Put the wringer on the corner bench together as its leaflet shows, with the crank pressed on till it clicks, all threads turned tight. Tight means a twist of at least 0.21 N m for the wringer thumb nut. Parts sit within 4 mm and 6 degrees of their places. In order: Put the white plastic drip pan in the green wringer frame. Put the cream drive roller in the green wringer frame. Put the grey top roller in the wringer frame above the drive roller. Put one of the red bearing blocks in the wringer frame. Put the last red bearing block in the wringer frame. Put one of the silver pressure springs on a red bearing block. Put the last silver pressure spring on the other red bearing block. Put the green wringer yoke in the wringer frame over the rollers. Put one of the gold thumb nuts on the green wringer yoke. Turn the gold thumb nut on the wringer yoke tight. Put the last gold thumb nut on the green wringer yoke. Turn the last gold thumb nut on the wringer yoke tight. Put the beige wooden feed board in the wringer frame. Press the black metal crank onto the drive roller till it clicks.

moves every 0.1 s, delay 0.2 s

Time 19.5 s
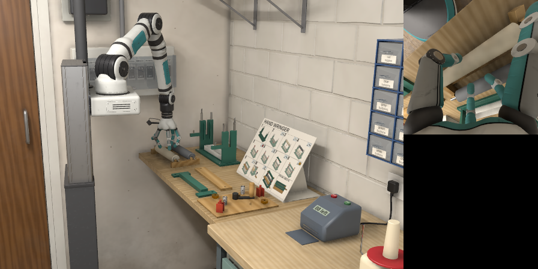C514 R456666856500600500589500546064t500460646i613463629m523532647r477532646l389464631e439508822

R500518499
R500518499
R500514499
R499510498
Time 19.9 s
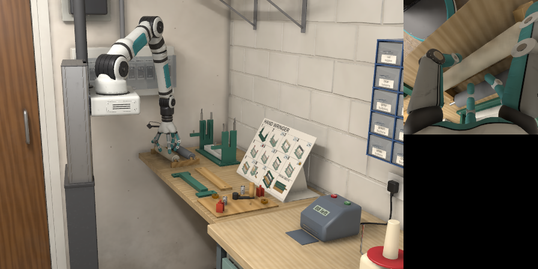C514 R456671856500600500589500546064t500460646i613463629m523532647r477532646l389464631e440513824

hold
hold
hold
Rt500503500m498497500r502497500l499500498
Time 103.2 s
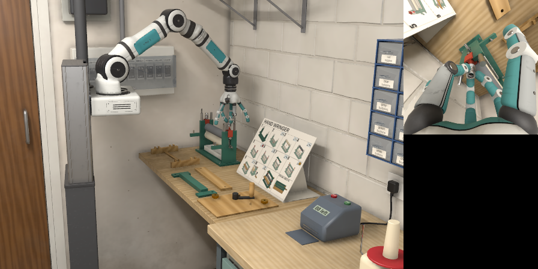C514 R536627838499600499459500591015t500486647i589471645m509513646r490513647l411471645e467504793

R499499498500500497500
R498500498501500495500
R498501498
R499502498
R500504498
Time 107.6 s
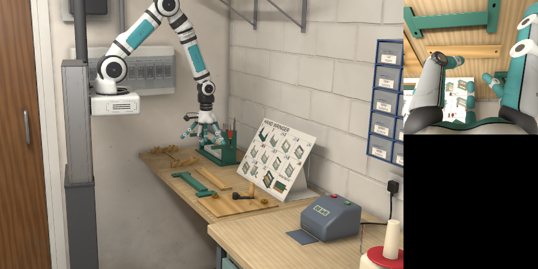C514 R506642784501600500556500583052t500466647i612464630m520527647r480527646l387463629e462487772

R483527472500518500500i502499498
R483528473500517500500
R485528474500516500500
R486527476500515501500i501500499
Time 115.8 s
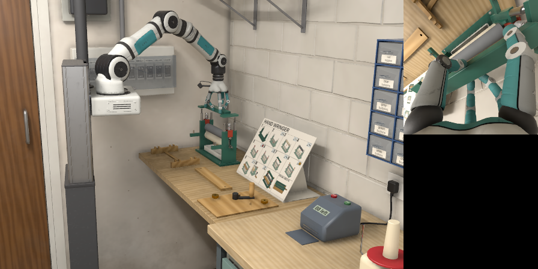C514 R522618870500600500591500541033t500474646i589471645m514520646r486520645l411471645e459506806

hold
Rm502478490r498480492
hold
R500497498500499501500
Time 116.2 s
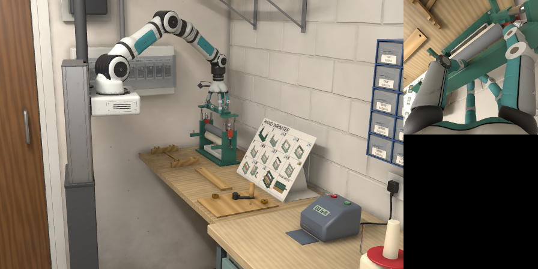C514 R522618870500600501591499540034t500474646i589471645m514520646r486520645l411471645e459505806

R500499498
R500501498
R499501498
R499501498
R499501498r497480492
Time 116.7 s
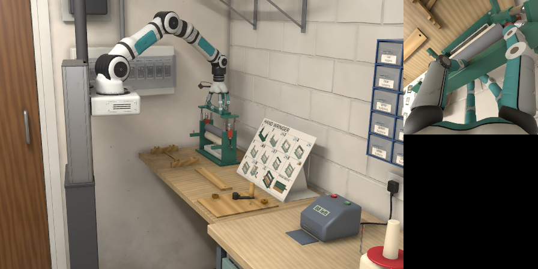C514 R523619870499600501591500541034t500474646i589471645m514520646r486520645l411471645e459506806

R499502499
R499502499m503477491
R499502498
R499502498
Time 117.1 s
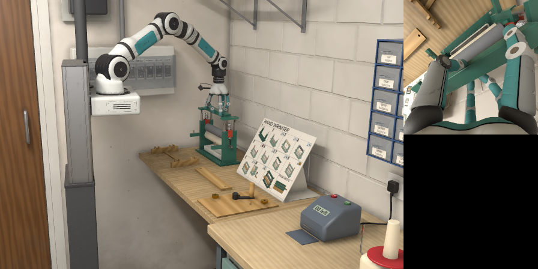C514 R523622870499600501591500541034t500474646i589471645m514520646r486520645l411471645e460507807

R499502498
R499502498
R499502498m503477490r496480492
R499501499
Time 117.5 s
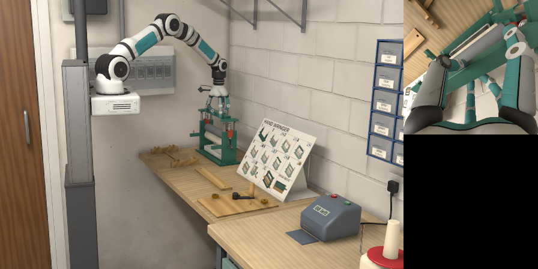C514 R523624870499600501591500541034t500474646i589471645m514520646r486520645l411471645e460509807

R499500499
R499499499
hold
hold
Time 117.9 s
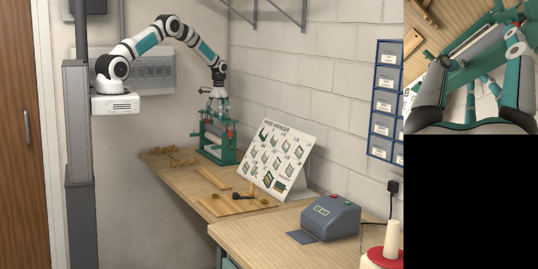C514 R523626870499600501591500541034t500474646i589471645m514520646r486520645l411471645e461510808

R499500498t500516492m498489495r501491496
Rt500502500m500499500r500499500
Rt500499500m501500500r499500500
Rm501500500r499500500
Rt500499500m502500500r498500500
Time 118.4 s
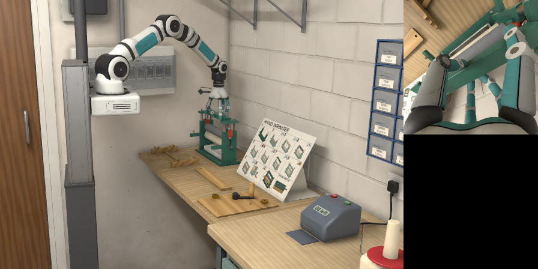C514 R523626870499600501591500541035t500474646i589471645m514521646r486521645l411471645e461510808

Rt500499500m502500500r498500500
Rt500496500i502499499m504503500r496503500l498499499
Rt500494499i510497495m505505499r495505500l490497495
Rt500496500i516495491m505505500r495505501l482494489
R499498499i514496491m502503500r498503501l486496491
R499493499i513496491l488496491
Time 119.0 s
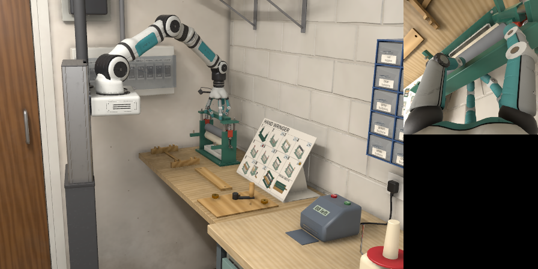C514 R523627870499600501591500541045t500468647i592470644m518524646r482524646l409470644e461510808

R499484498i509497492l492498494
R498475493500499500500t500504500i507497494m499498501r502498500l492498494
R498467484499496500500t500503499m499499500r501499499
R498470471499492500500t500511496i499500501m495493497r506492497l501500501
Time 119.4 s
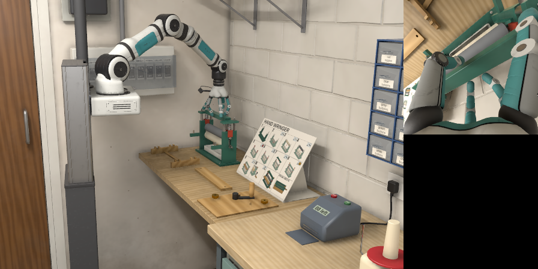C514 R523624870499600501591500541051t500467647i609465633m520527646r480527647l392465633e460508807

R497482457500489500500t500502500i501500500m498498500r501498500l500499500
R497495449500487500500t500504499i500501500m497497499r502497499l501500500
R497504447500487500500t500511495i497501502m493491496r506492496l502501502
R497510447500487500500t500499500i500500499m500500501r500501500l499500499
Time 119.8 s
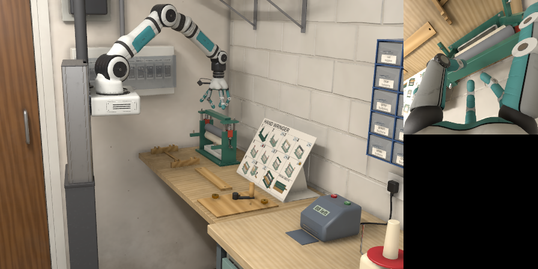C514 R522613858500600501586500551038t500475645i612464630m517523645r484522645l388464630e457497799

R496514448499486500500t500494503i502499498r498502502
R496516448499487500500t500491504i505498495m504505503
R497516448499488500500
R497516449500488499500
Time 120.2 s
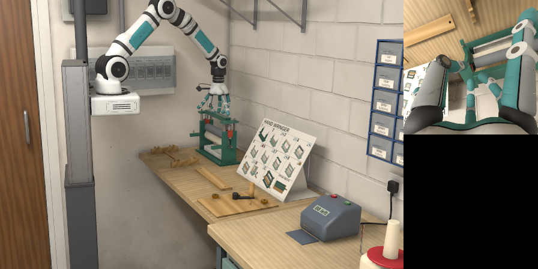C514 R521617835500600501573500568035t500475645i608465634m515521646r485521645l388464630e456490789

R496517449500489500500
R496517449499490500500
R497518449499491500500
R497519449499492500500
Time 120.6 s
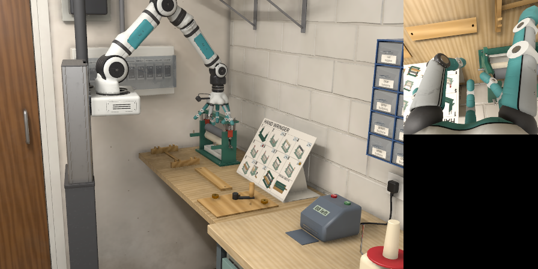C514 R520625812500600501559500580041t500471646i609465633m517523647r483523647l387463629e458487780

R497519449500493499500
R496519450500493499500
R496519450499494500500
R497520450499495500500
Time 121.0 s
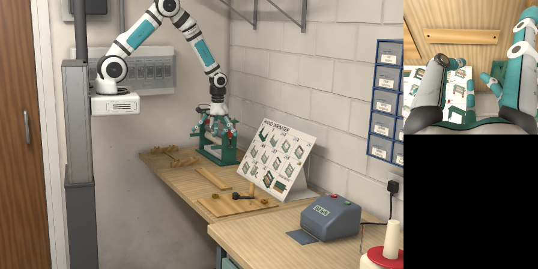C514 R519634790500600501548499587041t500471646i609465633m517523647r483523647l387463629e463488772

R497521450500496500500
R497521450500497500500
R497521451499498499500
R496521451499498499500
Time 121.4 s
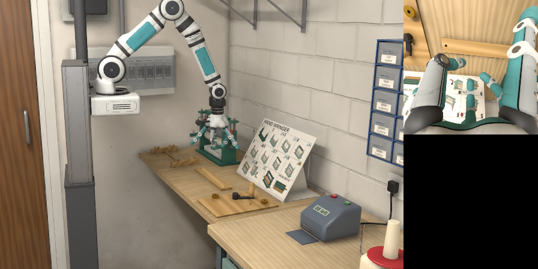C514 R518643768500600501541500591041t500471646i609465633m517523647r483523647l387463629e469491761

R496521451499498500500
R497521451
R497522452499499500500
R497522453500498499500
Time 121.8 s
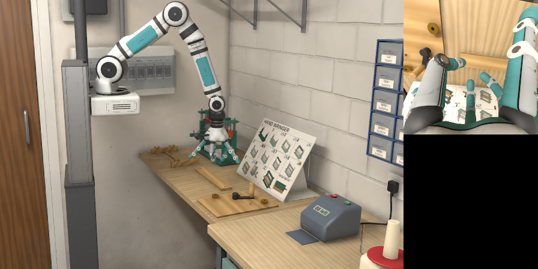C514 R517653746500600500538500593041t500471646i609465633m517523647r483523647l387463629e474498749

R497521457
R497520463499499500500
R497520472
R498519481
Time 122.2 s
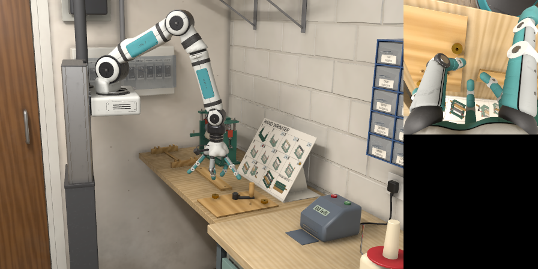C514 R516663725500600501536499593041t500471646i609465633m517523647r483523647l387463629e478506735

R499517489
R499512496
hold
R498500500
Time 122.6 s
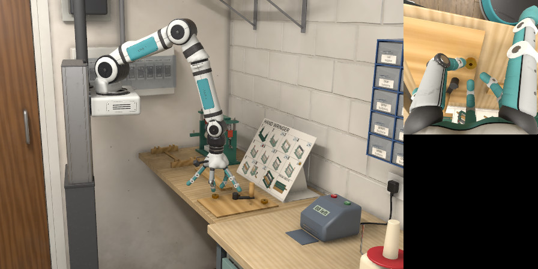C514 R516672716500600500535500594041t500471646i609465633m517523647r483523647l387463629e481514728

hold
R499499500
hold
hold
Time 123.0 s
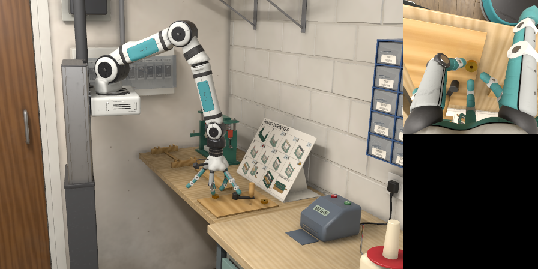C514 R516673716500600500535500594041t500471646i609465633m517523647r483523647l387463629e481515727

R500498501
hold
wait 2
R498508501
R498516501
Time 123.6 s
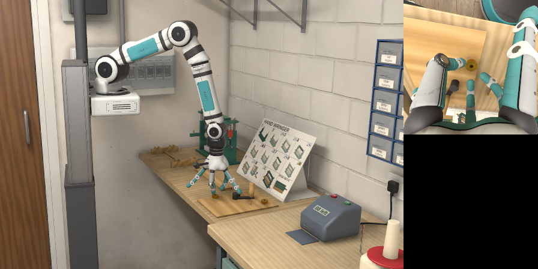C514 R516673716500600500535500594041t500471646i609465633m517523647r483523647l387463629e481515728

R499516501
R499511500
R499505500
R499501500
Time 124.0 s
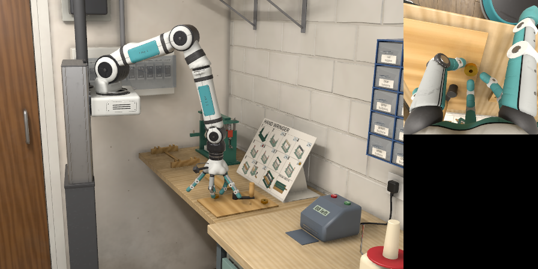C514 R516679716500600500535500594041t500471646i609465633m517523647r483523647l387463629e483520727

hold
Rt500501500i504499496m499498500r501499500
Rt500505500m497496500r503496500
Rm497496500
Rt500505500m497496500r503496500
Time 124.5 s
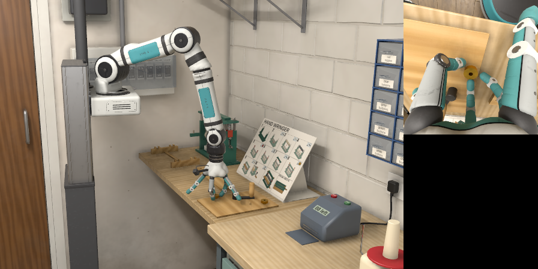C514 R516680716500600500535500594040t500472646i609465633m516522647r483523647l387463629e484521727

Rt500505500m497496500r503496500
Rt500505500m497496500r503496500
Rt500505500m497496500r503496500
Rt500501499m499499499r501499499
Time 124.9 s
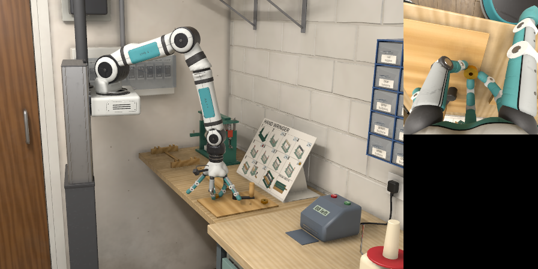C514 R516680716500600500535500594028t500478647i609465633m513518647r487518647l387463629e484521727

Rt500505497i503499497m497496497r503497497l502500501
Rt500509495i500500499m495493495r505494496l506502505
R499498500t500512494i497501503m494491495r506492495l506502505
R499493500i495502504l506502505
R499488500i496501503l506502505
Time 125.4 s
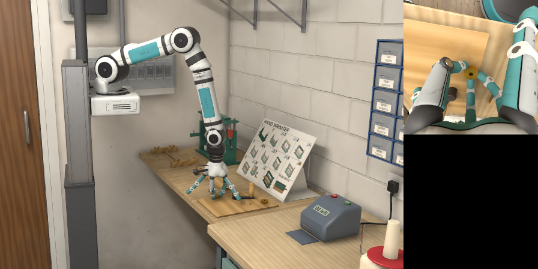C514 R516680716500600500535500594025t500479646i608465634m512517647r488517646l390464631e484521727

R499485500t500510495i496501503l506502505
R499486500i495501503l506502504
R499491500l506502504
Rl506502504
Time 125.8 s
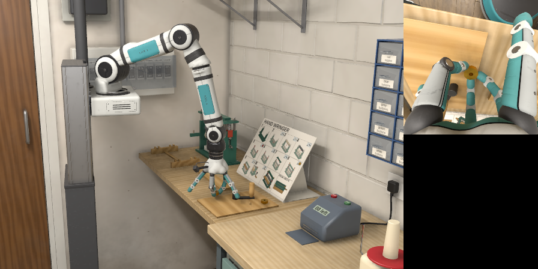C514 R516676716500600500535500594025t500480646i603467638m512517646r488516646l397466637e482518727

Ri496502502l507502504
Ri495502503r504492496l507502504
R499497501
R498488502i495502502l505502502
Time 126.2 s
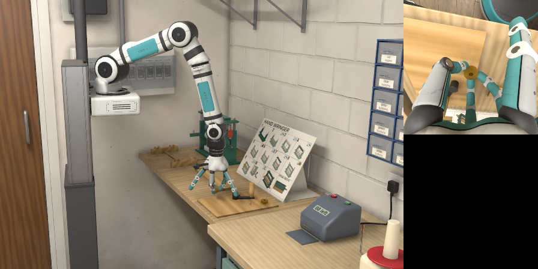C514 R516674716500600500535500594025t500480646i597468641m512517646r488516646l404469642e482516728

R498478504500499500500
R496471514500497500500
R493468525500496500500i498501501r505493496
R490470537500494500500
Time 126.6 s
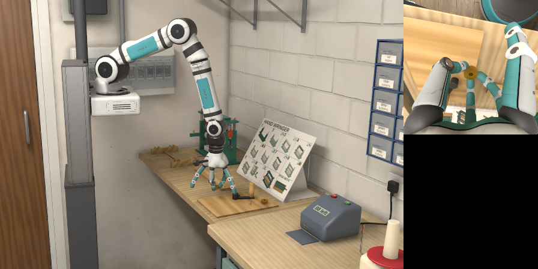C514 R516669717500600500535500594024t500480646i591471644m512517646r488516646l411471645e480512729

R488475545500492500500
R487478548500492500500
R487480549500492500500
R487481549501491501500
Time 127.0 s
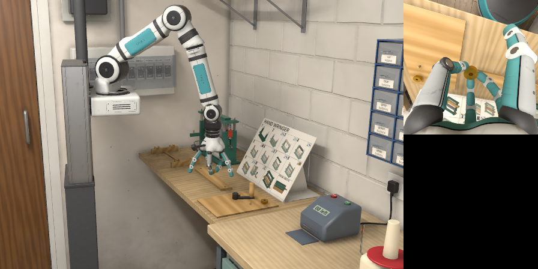C514 R512657732501600499526501597024t500480646i589471645m512517646r488516646l411471645e474499740

R488481549501491501500
R488480549501492500500
R487480549501492500500
R489481549501491500500
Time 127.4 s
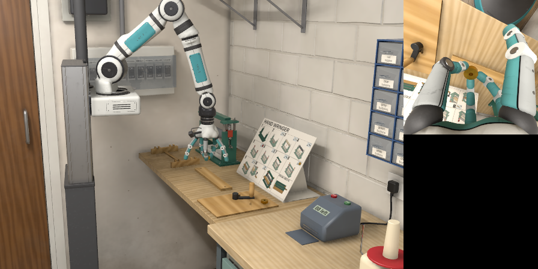C514 R507648754500600499513501599024t500480646i589471645m512517646r488516646l411471645e468491754

R490482549500491500500m496491495
R491482550500492501500
R492482550501492501500
R494483550501491500500
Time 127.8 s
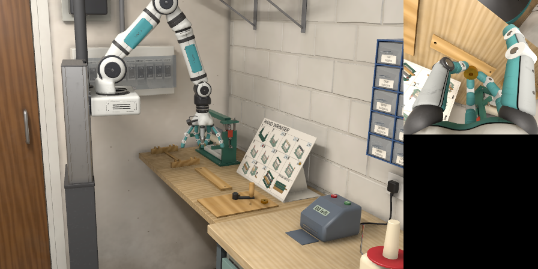C514 R501640777501600499499501600024t500480646i589471645m512517646r488516646l411471645e460484767

R494483550501491500500
R496483551501491500500
R497484550501491501500
R497484550501492501500
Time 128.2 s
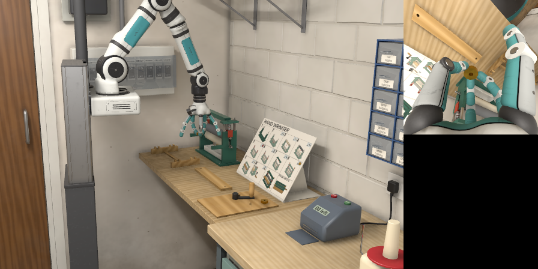C514 R498632799501600499486502599024t500480646i589471645m512516646r488516646l411471645e452481777

R498485551501492500500
R499485551501491500500
R500485551501491500500
R501486551501492500500
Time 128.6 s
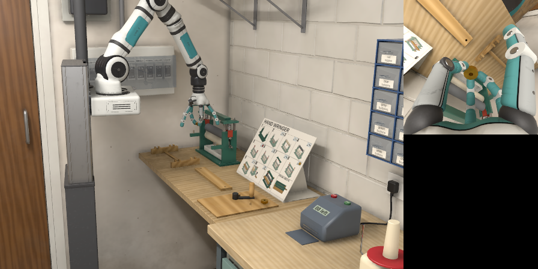C514 R497626823501600499473501596024t500480646i589471645m512516646r488516646l411471645e447482786

R502487551500492500500
R503486551500491500500
R503486551501491500500
R502487550501492500500
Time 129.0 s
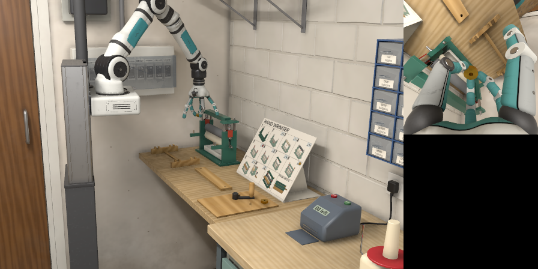C514 R498620846501600499461502592024t500480646i589471645m512516646r488516646l411471645e446486795

R502487550501492500500
R503487551501491500500
R503487551500491500500
R503491548500492500500
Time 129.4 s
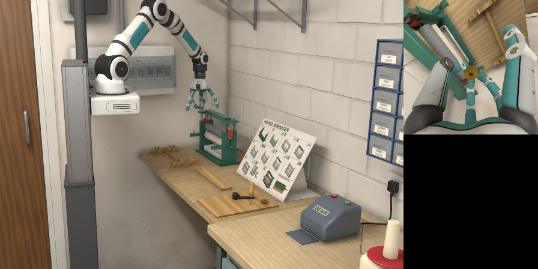C514 R499614870501600499449501586024t500480646i589471645m512516646r488516646l411471645e446493805

R503497543501493500500
R502507533501495500500
R501514523501496500500t500511494m496492496r504493497
R500516512
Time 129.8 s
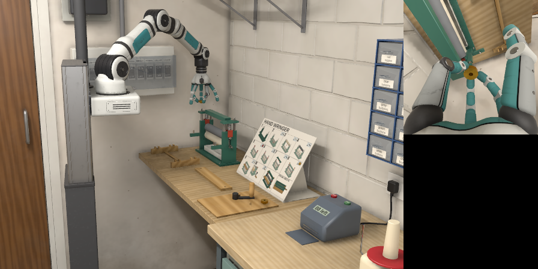C514 R500611892500600498439502579024t500480646i589471645m512516646r488516646l411471645e448506816

R499514503
R499508499
hold
hold
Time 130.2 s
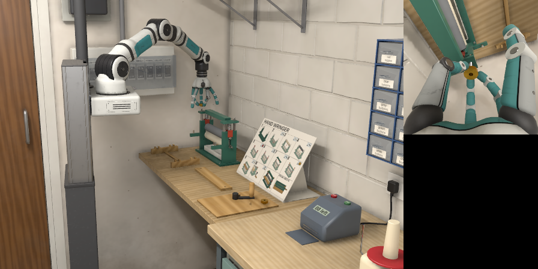C514 R501618899500600498436501577025t500480646i589471645m512516646r488516646l411471645e449515821

hold
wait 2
R499498497
R499498496
R499498497
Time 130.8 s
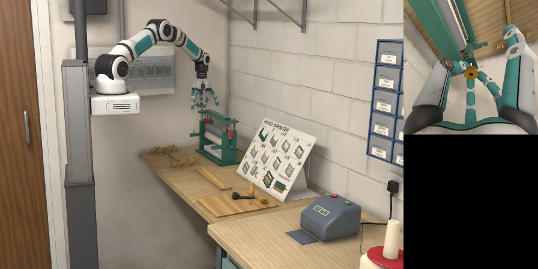C514 R501619899500600499436501577025t500480646i589471645m512516646r488516647l411471645e449515821

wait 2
R499499499
R500499499501499500500
R500500499502499500500
R499501498r504492496
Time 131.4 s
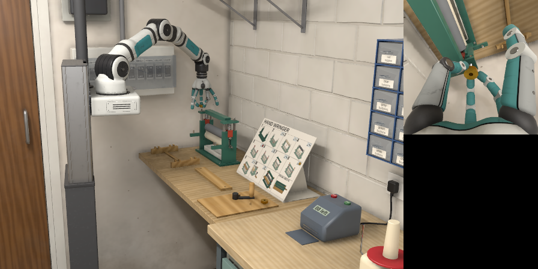C514 R501619899500600499436501577025t500480646i589471645m512516646r488516647l411471645e449515820

R499502498
R499502499
R499502499
R499503499
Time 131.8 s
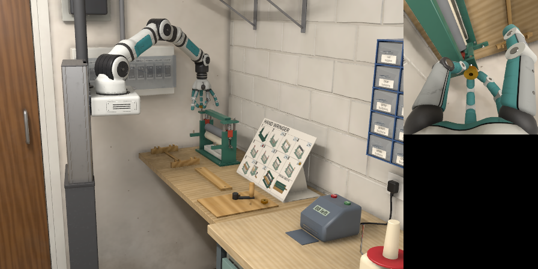C514 R501620899500600501435500576025t500480646i589471645m512516646r488516646l411471645e449514820

R499503498
R499503498
R499503498
R499503498
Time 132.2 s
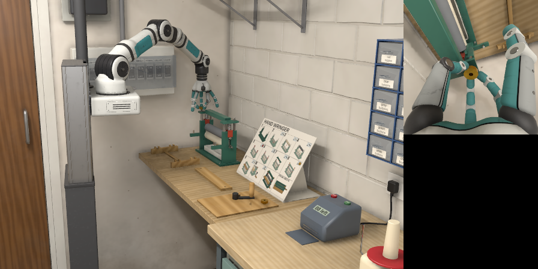C514 R501622899500600501435500576025t500480646i589471645m512516646r488516646l411471645e450515821

hold
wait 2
R499500498t500505498m498495498r503496498
R499500498500501500500t500499500m500499500r500499500
R499498498m500501500r500501500
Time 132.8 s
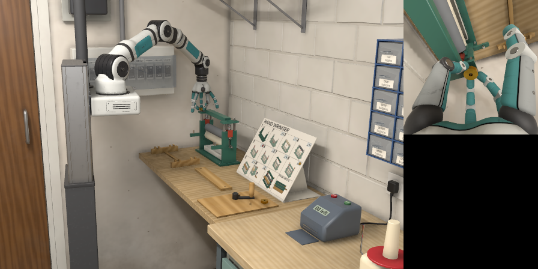C514 R501623899500600501435500576025t500480646i589471645m512517646r487517647l411471645e450516821

R499498498500499500500m501501500r499501500
R500498498500499500500t500499500
Rt500501500i523492484m499497499r503497499l476492484
R499498499t500507497i520493487m496492496r506493496l480493488
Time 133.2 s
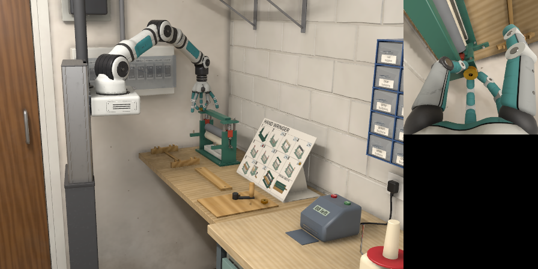C514 R501623899500600501435500576028t500479646i589471645m512518647r486518647l411471645e450516821

Rt500512494i510496494m493489494r508489494l490497494
Rt500515492i496501503m491487492r509487492l506502504
R499498498500504500500t500513493m492489493r508489493l506502505
R499498498500522500500t500512494i494502504m493490494l506502504
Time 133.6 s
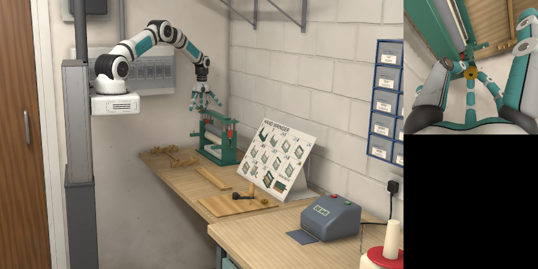C514 R501623899500600500435500576025t500480646i606465635m512517646r488517647l394466635e450516821

R500498499500542500500t500511494i494502504r507490494l506502504
R500498499500550500500i493502504r506489494l504501503
R499498498501551500500t500514492i493502504m491490493r506487493l505502503
R499498498501552500500t500515491i493502504m489489492r507485492l503501502
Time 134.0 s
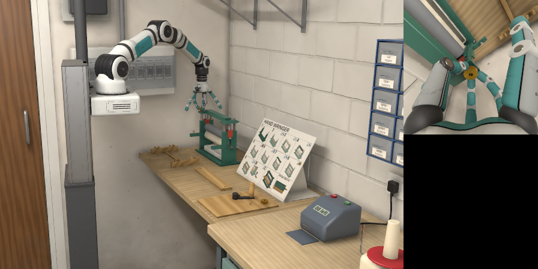C514 R501623899500600500474500596024t500480646i598468640m512516646r489518646l402468641e450516821

R500498498500552501500i495502503l500500499
R500497498500551501500i496502502l501500500
R500498498500551500500t500515492i498501501r506486492
R500498498500538500500t500507497i500499500m495495497r503493497l501500501
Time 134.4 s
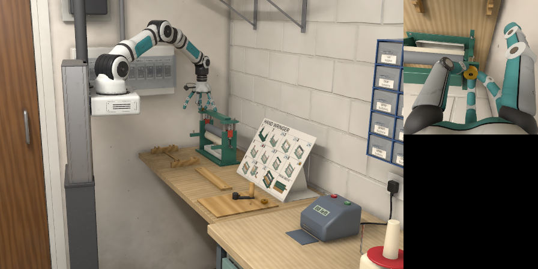C514 R501623899500600500550500586024t500481645i591470644m512516646r489517646l404469642e450516821

R499497498501517500500t500500499i502499499m500501500r500501500l499500500
Rt500500499
Rt500500499m500501500r500501500
R499498499500486500500t500499500r499500500
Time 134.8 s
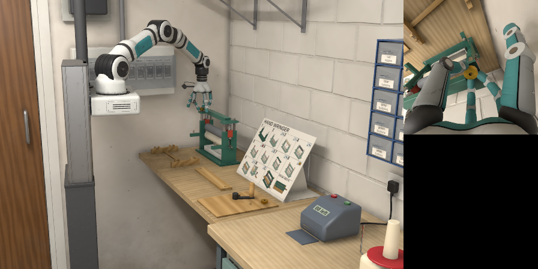C514 R501623899500600501583500556026t500479646i591470645m513517647r489518647l404469642e450516821

R499499499500464500500m501501500r499501500
R499499498500452499500t500495500i503499499m504504499r496504499l498500499
R499499498500449499500t500494500i512496493m504505499l491497494
R499499499500448500500t500496501i514496491r496503500l490497493
